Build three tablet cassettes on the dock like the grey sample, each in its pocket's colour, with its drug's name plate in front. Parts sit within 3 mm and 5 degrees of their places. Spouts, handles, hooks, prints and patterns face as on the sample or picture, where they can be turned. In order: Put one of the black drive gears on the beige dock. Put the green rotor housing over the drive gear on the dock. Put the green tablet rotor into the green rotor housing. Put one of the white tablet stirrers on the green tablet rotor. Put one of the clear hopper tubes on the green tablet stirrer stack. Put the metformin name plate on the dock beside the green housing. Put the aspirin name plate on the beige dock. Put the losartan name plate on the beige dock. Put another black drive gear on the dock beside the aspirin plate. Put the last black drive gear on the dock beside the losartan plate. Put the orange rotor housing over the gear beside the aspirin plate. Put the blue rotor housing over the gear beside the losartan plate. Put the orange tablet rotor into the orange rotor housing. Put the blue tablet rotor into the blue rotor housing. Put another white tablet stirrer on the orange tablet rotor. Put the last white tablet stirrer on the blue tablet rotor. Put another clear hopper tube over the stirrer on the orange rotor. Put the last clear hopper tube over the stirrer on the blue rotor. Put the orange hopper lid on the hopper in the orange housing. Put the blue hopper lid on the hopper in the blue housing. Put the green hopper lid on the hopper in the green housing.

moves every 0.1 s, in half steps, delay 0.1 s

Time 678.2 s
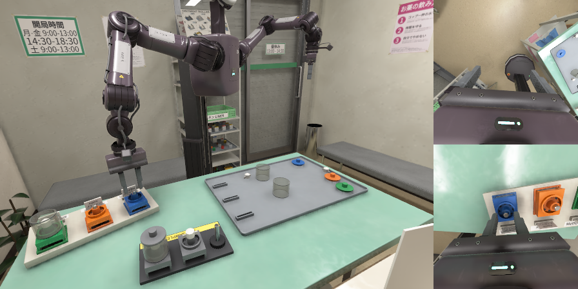C520 R427586397500600500416500445035e422463451 L629522561500600500463500407110e579443617

R555430524500518500500e495470540
R576462533500528500500e498482522
R588496537500534500500e507488496
R591516538500536500500e506504483
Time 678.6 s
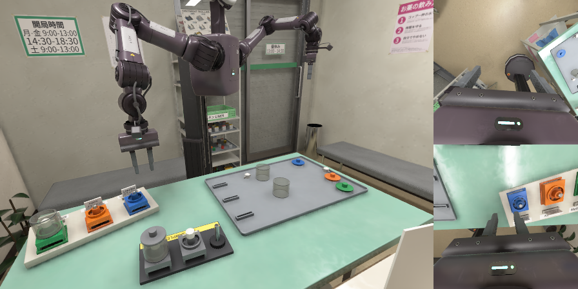C520 R440576402500600500409500459035e421459457 L629522562500600500463500407110e579443617

R588520537502538499500
R583518536501538497500
R578516536499538498500
R577516539500538500500
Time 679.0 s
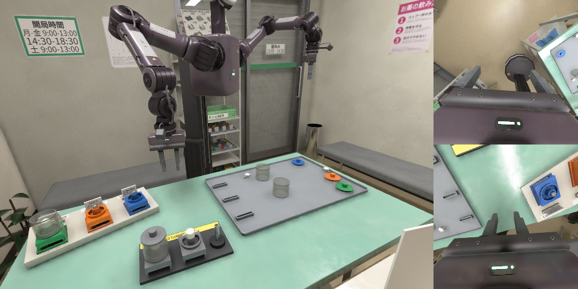C520 R459581410500600500401500487035e422461453 L629522561500600500463500407110e579443617

R576516540500538500500e505534465
R576516537500538500500e509538458
R575516538500538500500e516536452
R574516541500538500500e526534444
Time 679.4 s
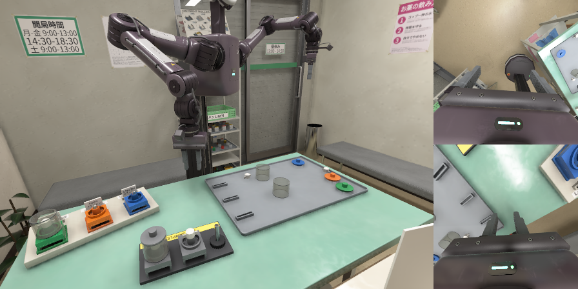C520 R476584418500600500401500516035e423469445 L629521562500600500463500407110e579443617

R573516544500538500500e531534441
R575516543500538500500e540540436
R576516544500538500500
R578516548499538498500
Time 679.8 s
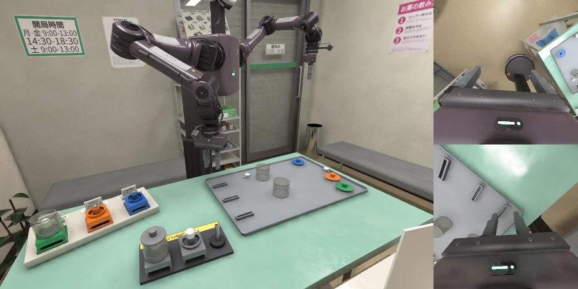C520 R493588427500600500410500543035e430477432 L629522562500600500463500407110e579443617

R580518549499540498500
R582518552502538499500
R585520557502536499500
R581518553500528500500
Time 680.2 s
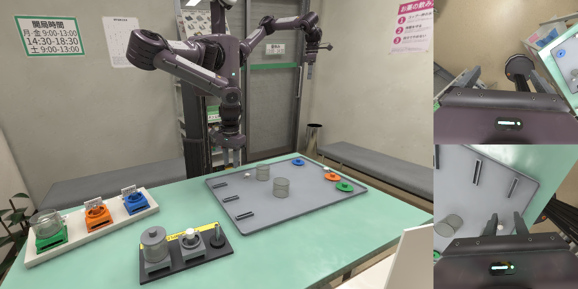C520 R511593438500600500426500567035e447486417 L629522562500600500463500407110e579443617

R568514547500516500500
R549510534500508500500
R527506524
R512502514
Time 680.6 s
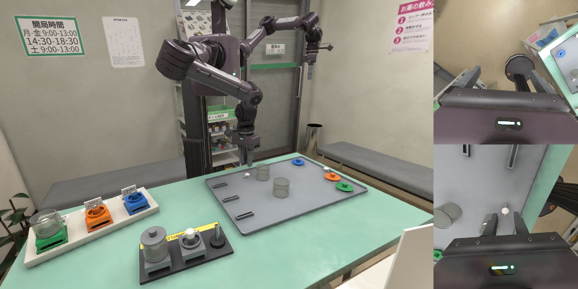C520 R525596447500600500433500575035e470494408 L629522562500600500463500407110e579443617

hold
hold
hold
hold
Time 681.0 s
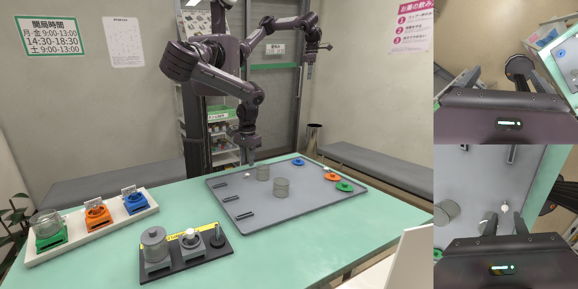C520 R526596447500600500434500575035e473495407 L629521562500600500463500407110e579443617

hold
R498500501
hold
R497500499
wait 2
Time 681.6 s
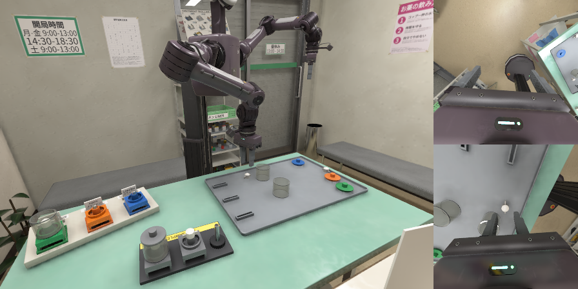C520 R526596447500600500434500575035e473495407 L629522562500600500463500407110e579443617

R499500503500504500500
R499502503500508500500
R498510501499514498500
R498522501499516498500
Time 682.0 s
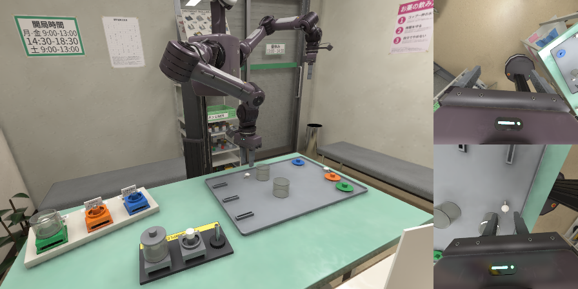C520 R526597447500600500437500578035e473495407 L629522562500600500463500407110e579443617

R498538501500510500500
R498550501
R498546501
R498536501e521506497
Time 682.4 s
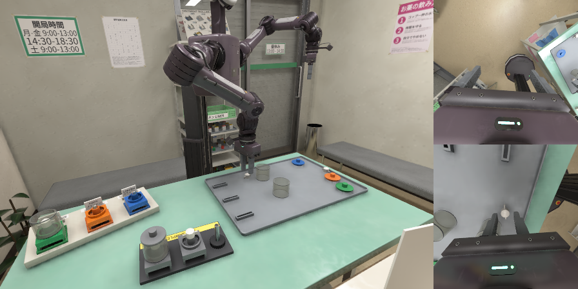C520 R526607447500600500442500581035e476498407 L629522562500600500463500407110e579443617

R498522501e515504498
R500512500
hold
R498500501
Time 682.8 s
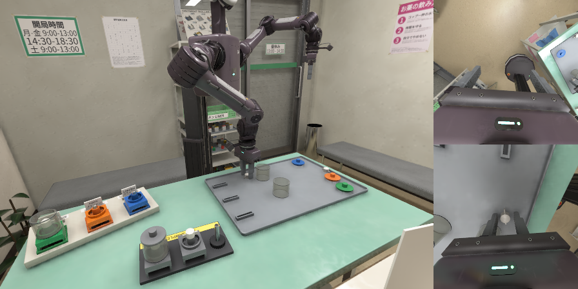C520 R526611447500600500442500581035e478499407 L629522562500600500463500407110e579443617

hold
hold
R498498501500500500476
hold
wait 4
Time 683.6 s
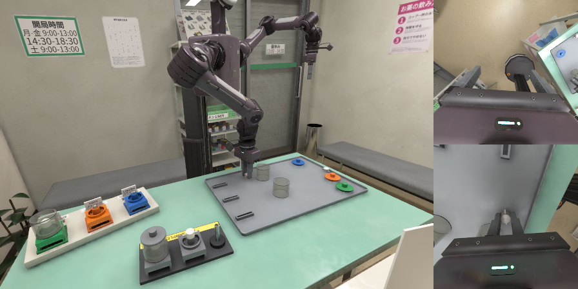C520 R526611447500600500442500581020e478499407 L629522562500600500463500407110e579443617

R497492499
R492478498
R476464486
R451452470
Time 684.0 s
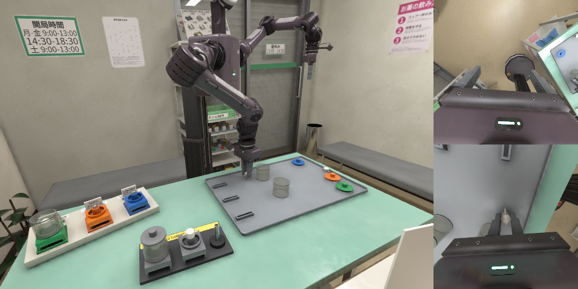C520 R526609447500600500442500581020e476498407 L629522562500600500463500407110e579443617

R429452455
R415462447
R408472444
R408478444
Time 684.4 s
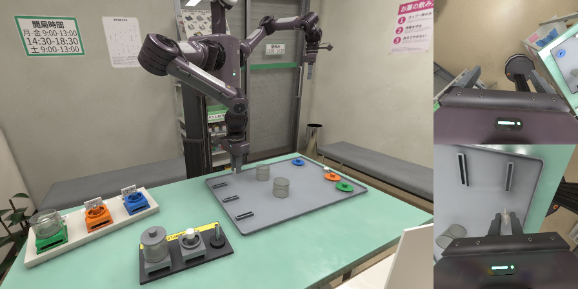C520 R509598436500600500442500581020e448485416 L629521562500600500463500407110e579443617

R408480444500498500500e411458569
R407482445
R405484446
R404484444
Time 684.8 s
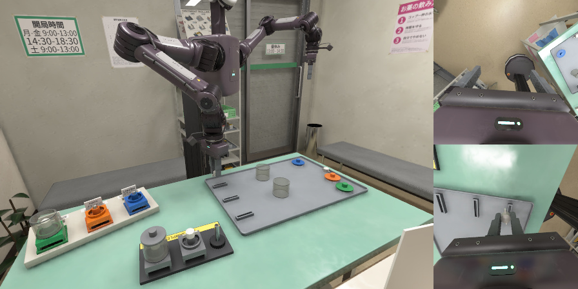C520 R491595425500600500441500581020e433478428 L629522562500600500463500407110e579444617

R405484446e463468556
R404484449e470474549
R404484449498498501500e482476538
R402484450e488478532
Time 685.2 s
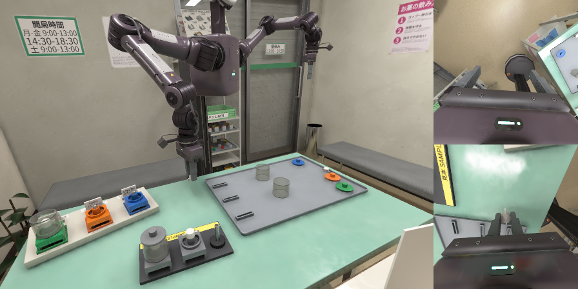C520 R470591413500600500441500581020e425470441 L629521562500600500463500407110e579443617

R402484450e491482526
R402482450e497484515
R402482452e499488510
R401484455
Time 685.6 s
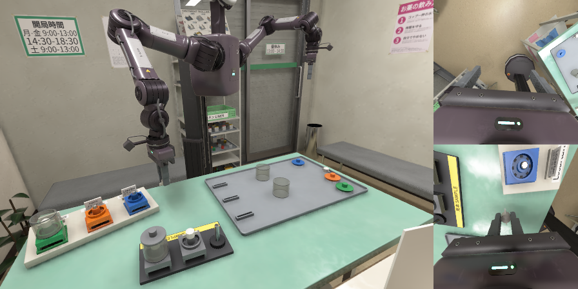C520 R449588401500600500440500580020e423465447 L629522562500600500463500407110e579443617

R401484455
R403486454
R401490455500498500500
R399494456
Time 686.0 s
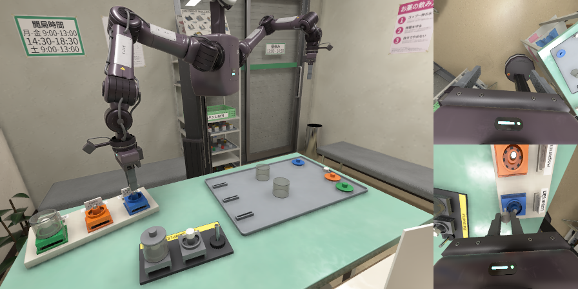C520 R425585389500600500440500580020e424465445 L629522562500600500463500407110e579443617

R407502461
R422512468498500501500
R446518478
R473518490
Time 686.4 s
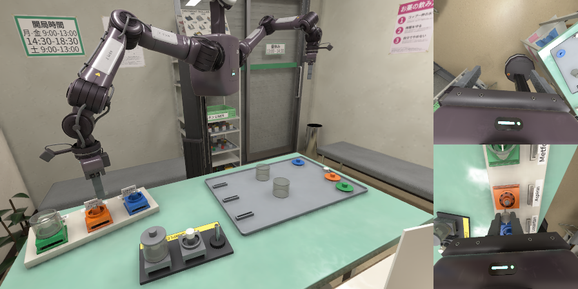C520 R407586381500600500439500580020e426469440 L629521561500600500463500407110e579443617

R490512499
R495506503
R498504504
hold
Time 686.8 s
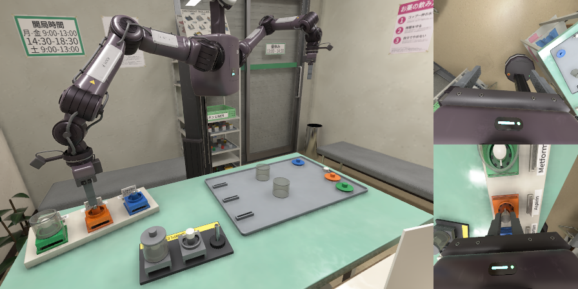C520 R403589380500600500439500580020e427473437 L629522562500600500463500407110e579443617

hold
hold
R499500503
R499504503
R499506503
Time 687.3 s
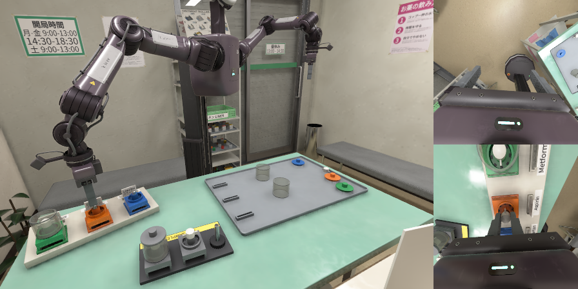C520 R404590380500600500439500580020e427473437 L629522561500600500463500407110e579443617

R499508503
R499508503
R499508503
R499510503
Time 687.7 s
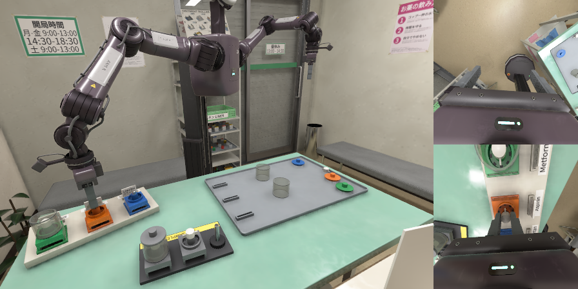C520 R404591380500600500440500580020e427474437 L629522562500600500463500407110e579443617

R499512503
R499512503
R499512503
R499512503
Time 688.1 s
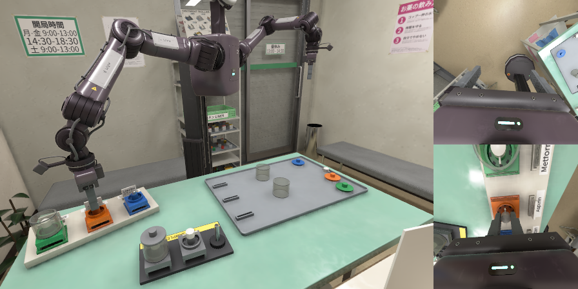C520 R404593380500600500440500580020e427476436 L629522562500600500463500407110e579443617

hold
hold
hold
R499504503502500499515
R499498503
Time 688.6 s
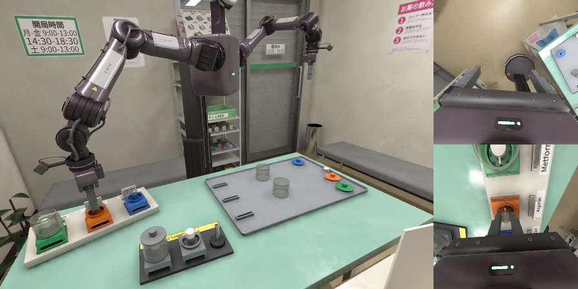C520 R404593380500600499440500580020e427476436 L629522562500600500463500407110e579443617

hold
R499498503
hold
R499494503
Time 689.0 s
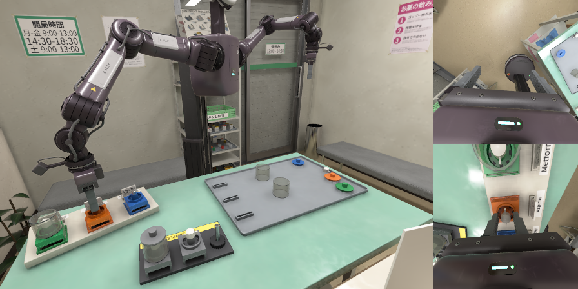C520 R404593379500600500440500580035e427476436 L629521561500600500463500407110e579443617

R499482503
R499466503
R503440505e494464522
R514418508500498500500
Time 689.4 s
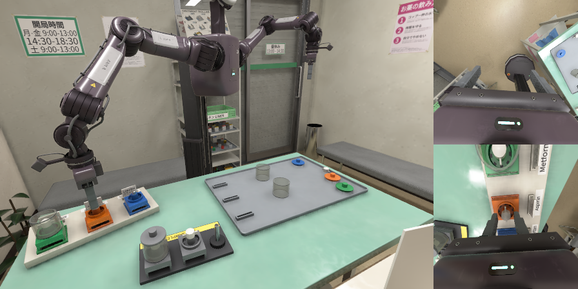C520 R404588380500600500440500580035e427471439 L629521561500600500463500407110e579443617

R538420518500492500500
R567438529500488500500
R588468533499486498500
R596494535499484498500
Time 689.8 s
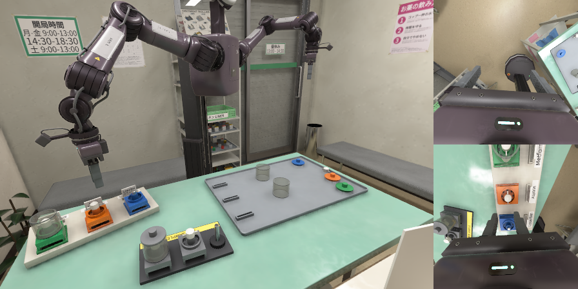C520 R415573384499600500435500576035e426458447 L629522562500600500463500407110e579443617

R600508535502484499500
R599512536502484499500
R598512539500482500500
R598510539499480498500e499504498
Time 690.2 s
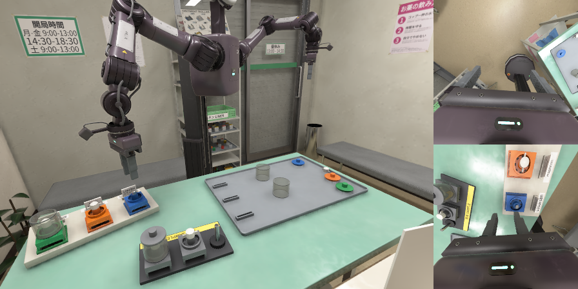C520 R437575391500600500426500567035e427456448 L629522561500600500463500407110e579443617

R601510539499480498500e501510490
R600510538500480500500e507510480
R598510539500480500500
R597512537502480499500
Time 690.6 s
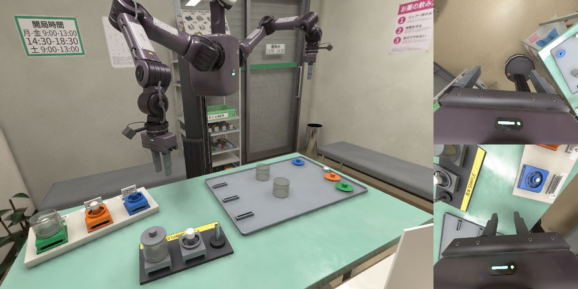C520 R459577399500600500416500554035e428458445 L629522562500600500463500407110e579443617

R599512536502480499500
R600510538500480500500
R600510538499478498500
R600510538499478498500e532542443
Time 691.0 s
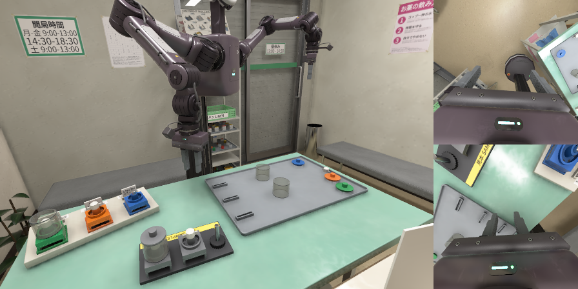C520 R481580407500600500409500541035e433463434 L629522561500600500463500407110e579443617

R598510539500480500500e539550439
R599510536500480500500e553554435
R600512538500478500500e562558435
R600510538500478500500e567566439
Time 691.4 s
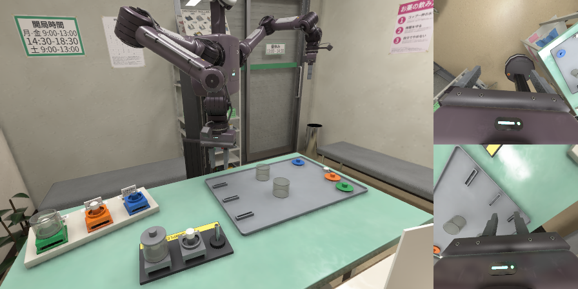C520 R504582415500600500403500525035e444474421 L629522562500600500463500407110e579443617

R600510538500478500500
R597510537500478500500
R597510537499480498500
R598510539499480498500
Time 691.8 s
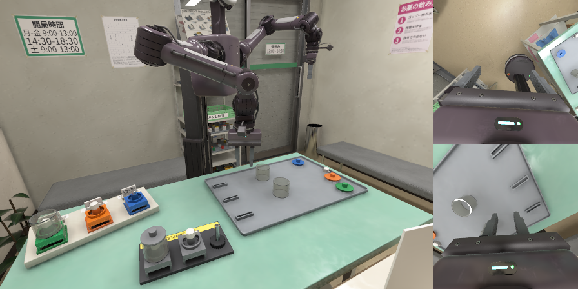C520 R523585421500600500401500510035e457486412 L629522562500600500463500407110e579443617

R598510539500480500500
R598510539500480500500
R598510539500480500500e611542497
R600510538500480500500e617518503
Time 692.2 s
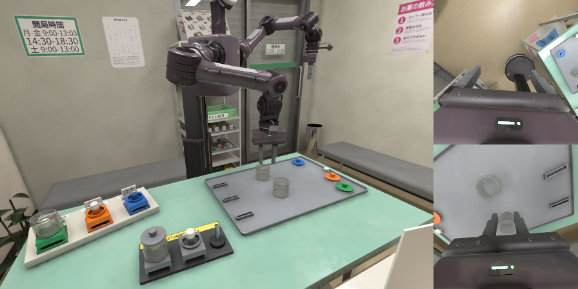C520 R545587430500600500400500495035e478500407 L629522562500600500463500407110e579443617

R600510538499480498500e618498509
R598510539499482498500e616488517
R597508537500482500500e613480525
R597510537500482500500e612478535
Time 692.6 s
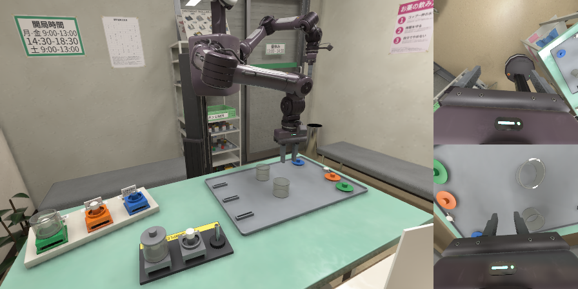C520 R568590438500600500402500480035e503501409 L629522562500600500463500407110e579443617

R598510534499484498500e606488545
R598508534499484498500
R597510537499488498500
R592510537502492499500
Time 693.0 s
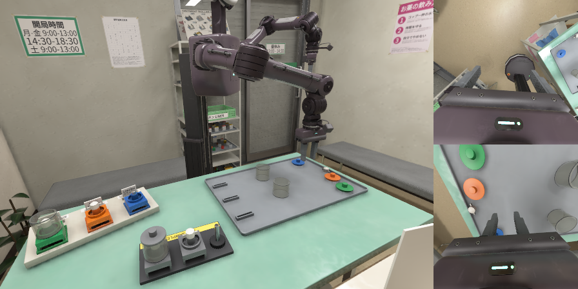C520 R590592445500600500405500467035e526498419 L629522562500600500463500407110e579443617

R581508532
R565506525
R544504516499500498500
R524502509
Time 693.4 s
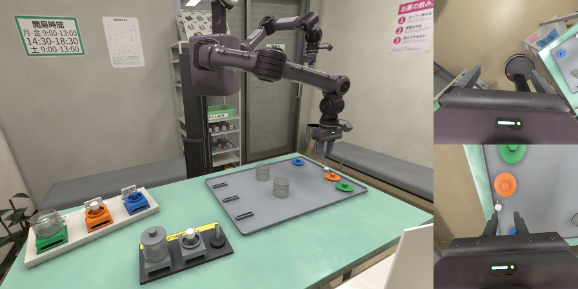C520 R610595453499600500407500464035e544500435 L629522562500600500463500407110e579443617

R509500504
hold
hold
hold
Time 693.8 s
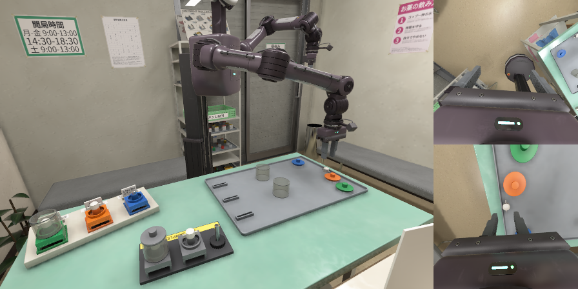C520 R613595454500600500407500464035e545501436 L629522562500600500463500407110e579443618

hold
hold
R496498498
hold
R495498498
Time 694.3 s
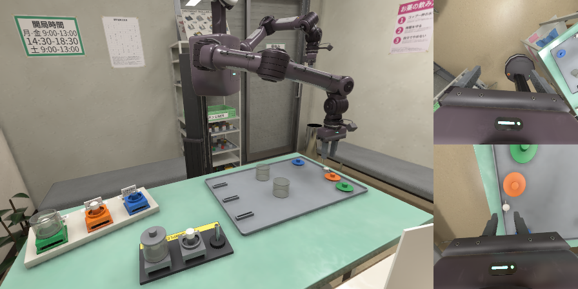C520 R613595453500600500407500464035e545501436 L629522562500600500463500407110e579443617

hold
hold
hold
R496510500 Le501508490
R495522498
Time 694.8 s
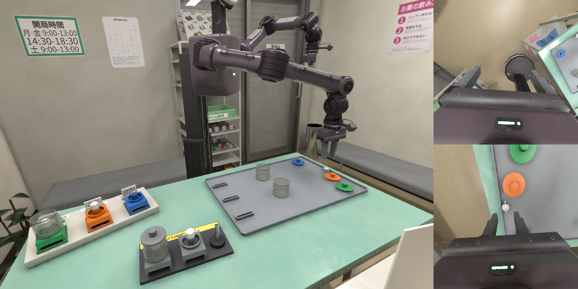C520 R612595453500600500407500464035e545501436 L629522562500600500463500407110e579443617

R495536498
R497542499
R496542500
R497532499
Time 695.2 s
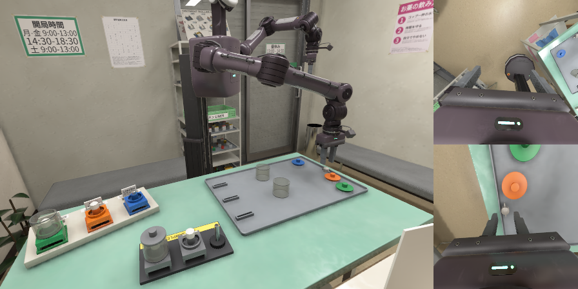C520 R612604453500600500407500464035e545506438 L629522562500600500463500407110e578444617

R497522499
R496512500
R497504499
hold
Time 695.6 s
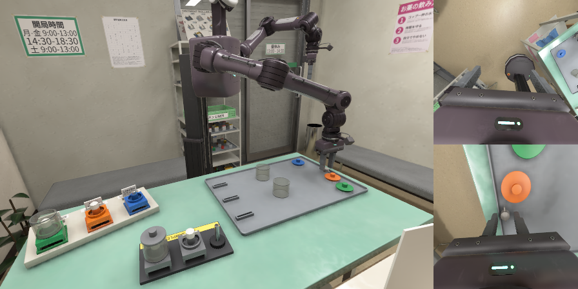C520 R612608453500600500407500464035e546508439 L629522562500600500463500407110e578444617

hold
hold
R496498500500500500476
hold
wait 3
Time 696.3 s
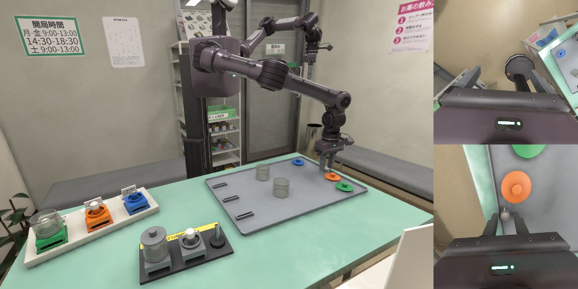C520 R612609453500600500407500464031e546508439 L629522562500600500463500407110e578444617

hold
hold
hold
R495492498
R490478499
